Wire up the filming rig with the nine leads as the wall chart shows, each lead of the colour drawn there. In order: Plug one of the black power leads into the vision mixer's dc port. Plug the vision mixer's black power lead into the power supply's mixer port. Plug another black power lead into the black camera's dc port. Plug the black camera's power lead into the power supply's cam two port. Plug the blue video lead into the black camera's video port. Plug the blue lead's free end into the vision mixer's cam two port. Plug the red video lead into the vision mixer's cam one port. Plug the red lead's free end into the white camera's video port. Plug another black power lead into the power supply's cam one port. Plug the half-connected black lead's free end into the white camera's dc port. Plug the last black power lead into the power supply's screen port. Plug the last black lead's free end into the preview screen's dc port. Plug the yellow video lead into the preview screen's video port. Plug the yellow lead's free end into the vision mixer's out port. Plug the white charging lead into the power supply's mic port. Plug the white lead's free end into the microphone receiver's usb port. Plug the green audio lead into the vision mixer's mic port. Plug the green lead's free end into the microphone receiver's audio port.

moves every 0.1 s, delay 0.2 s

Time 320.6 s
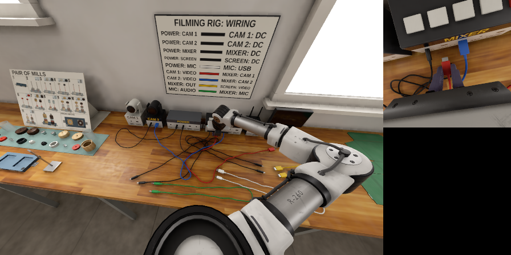C544 R536642380505594534599500487019e581567286

R506502514500500501500
R503500513
R501499512
R501499510
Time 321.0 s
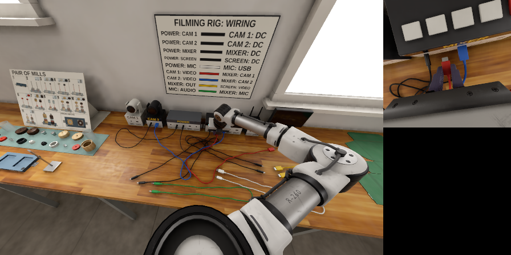C544 R537643383504594534599501488019e581569287

R501500509
R501500509
R501500511e497499505
R501500512e497500505
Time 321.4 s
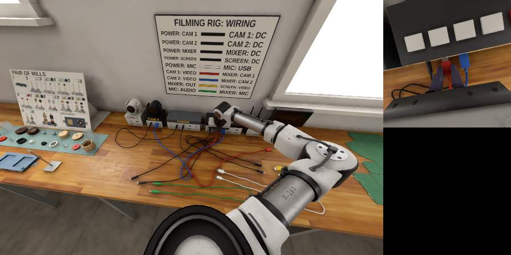C544 R538643387504594534599501487019e580570290

R501500511e497500505
Re499501502
hold
hold
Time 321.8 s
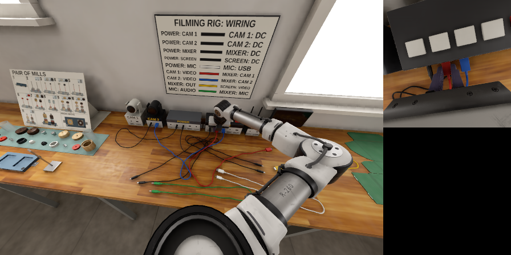C544 R538643389504594533599500487019e578570293

hold
R500500503
R500500499
R499500498
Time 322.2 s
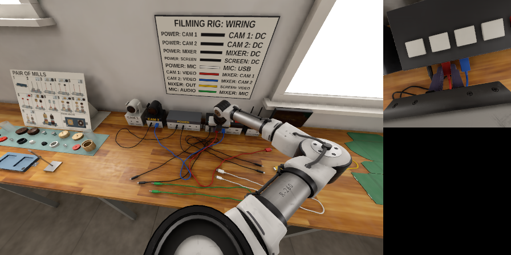C544 R538643389504595532599500487019e578570293

hold
hold
R499500499500500501510
hold
hold
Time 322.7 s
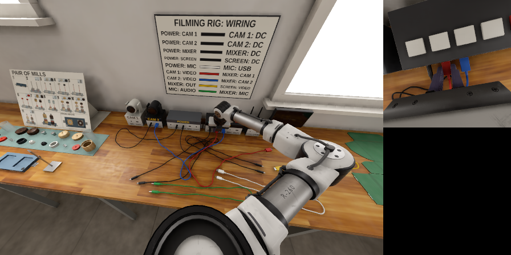C544 R538643388504594535599500487019e579570291

hold
hold
hold
hold
hold
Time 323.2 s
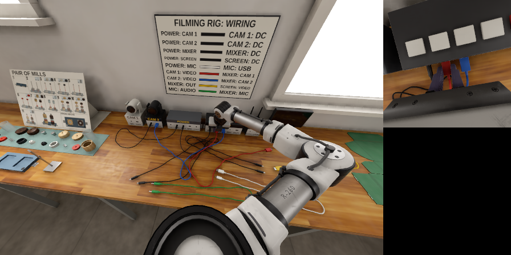C544 R538643389504594535599501487019e579570291

hold
hold
R500489496
R501478492e503484491
R509471489500504500500
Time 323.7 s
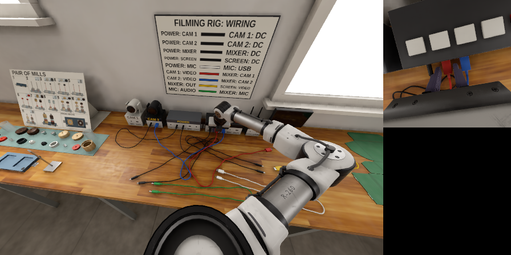C544 R538643388503594535599501487029e579570291

R519473487500509499500
R535483483500517500500
R546493479500522500500e510490474
R553499476500525500500e510492472
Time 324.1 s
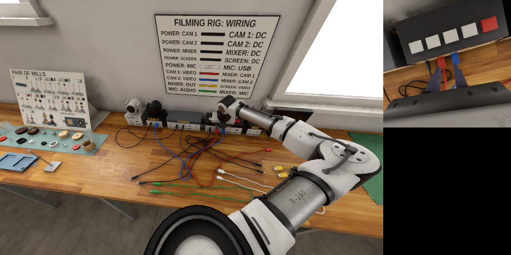C544 R543632384507594535598501479029e581564286

R553500476500525499500e508493475
R553501477499526500500e507496477
R555500478499526500500e506497479
R555500480500526500500e505498481
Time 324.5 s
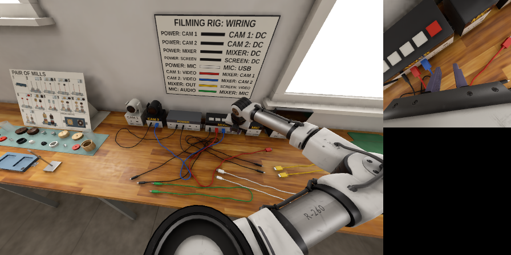C544 R564631374518594530585501448029e585561275

R555499482500526499500e503497486
R555499484500527499500e502498490
R556499486500527500500e502501493
R556500487500526500500e501502498
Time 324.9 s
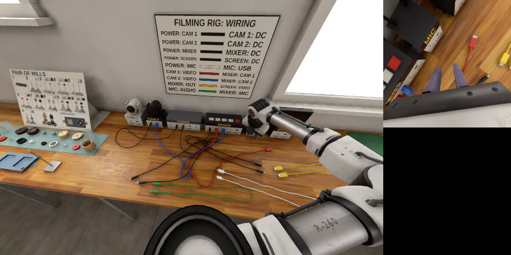C544 R586631366527594521561500421029e587559267

R555500488500526500500e500503502
R553500489500525499500e499503506
R548501490500523499500
R532508493500515499500
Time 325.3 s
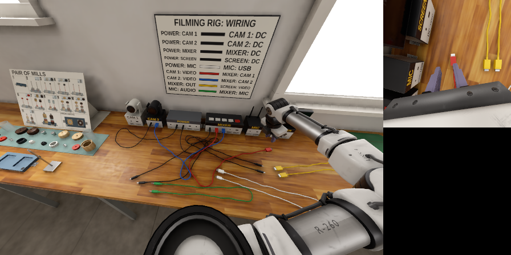C544 R608631361532594510528500404029e587560266

R516515497500508500500
R504513500
hold
hold
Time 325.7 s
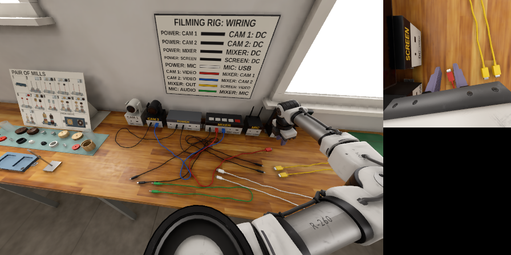C544 R619635358533594503509500400029e587563268

hold
hold
R491508499500498500503
R483517499500496500500
R477525498500495500500e502506497
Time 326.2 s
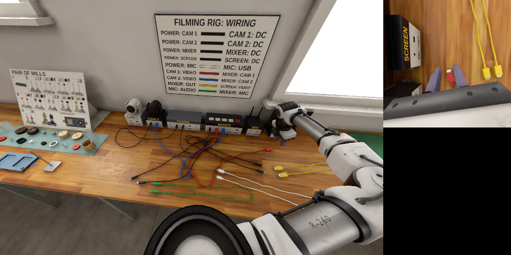C544 R619636358534594503509500400029e587564269

R478526498500496500500
R484525498500497500500
R492522499
R498519500
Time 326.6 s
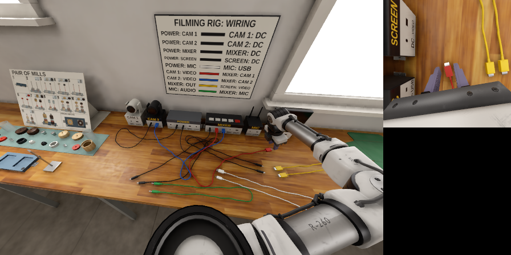C544 R611644358534594505515500401032e588567267

R499516500
R500510500
hold
hold
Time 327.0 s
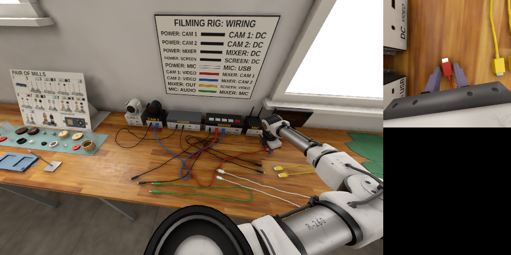C544 R609652358534594505516500401032e588571268

R500504500499500500468
hold
hold
hold
hold
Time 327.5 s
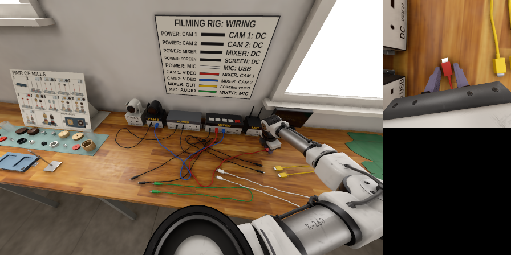C544 R609652358534594506516500401032e589571268

hold
R500498497
R500488498e499488499
R500475500
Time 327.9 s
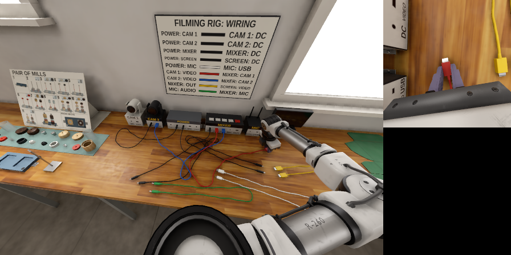C544 R609652358534594506516501401019e589571268

R499467500
R494466500500499500500
R486467502500497500500
R472474505500495500500e497483500
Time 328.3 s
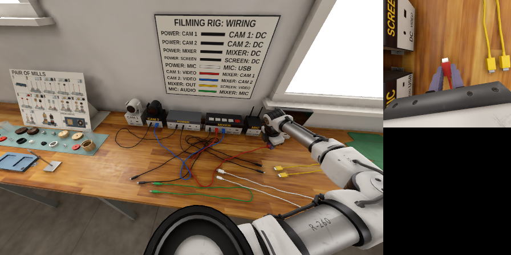C544 R609642358534594505516500401019e588566267

R457485507500492500500e496485505
R447495509500490500500e496491509
R443500509499490500500e496496512
R443501509499490500500e495497516
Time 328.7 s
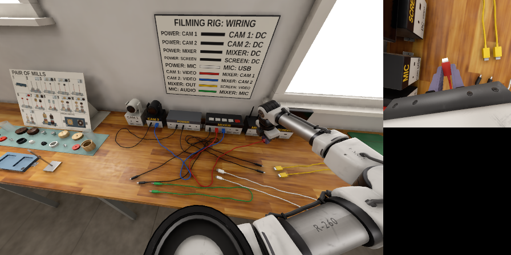C544 R596633360534594509525500403019e587560267

R443501509500490501500e494497518
R443500510500490501500e493498520
R442500509500490501500e492499522
R442500510500489500500e490499525
